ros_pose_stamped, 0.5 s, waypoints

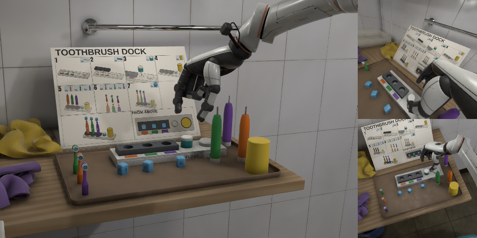R 649 -7 926, 0 34 -94, 100 9 3, 41, tips 22 23 176, 21 110 178, 9 61 105, -14 57 94, -30 56 85. Camera -197 671 1190, 77 -58 -26, -60 -80 3
pose: {position: {x: 0.6493, y: -0.0073, z: 0.9264}, orientation: {x: -0.664, y: -0.728, z: -0.128, w: 0.117}}
gripper: {position: 0.0414}
thumb: {thumb_x: 0.0218, thumb_y: 0.0232, thumb_z: 0.1765}
index: {index_x: 0.0214, index_y: 0.1102, index_z: 0.1783}
middle: {middle_x: 0.0087, middle_y: 0.0615, middle_z: 0.1052}
ring: {ring_x: -0.0138, ring_y: 0.0574, ring_z: 0.0938}
little: {little_x: -0.0299, little_y: 0.0558, little_z: 0.0845}

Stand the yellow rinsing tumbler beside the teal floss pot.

pose: {position: {x: 0.6192, y: -0.0178, z: 0.9748}, orientation: {x: -0.785, y: -0.595, z: -0.143, w: 0.094}}
thumb: {thumb_x: 0.0218, thumb_y: 0.0225, thumb_z: 0.1765}
index: {index_x: 0.0214, index_y: 0.1103, index_z: 0.1779}
middle: {middle_x: 0.0090, middle_y: 0.0620, middle_z: 0.1047}
ring: {ring_x: -0.0138, ring_y: 0.0574, ring_z: 0.0939}
little: {little_x: -0.0305, little_y: 0.0559, little_z: 0.0842}
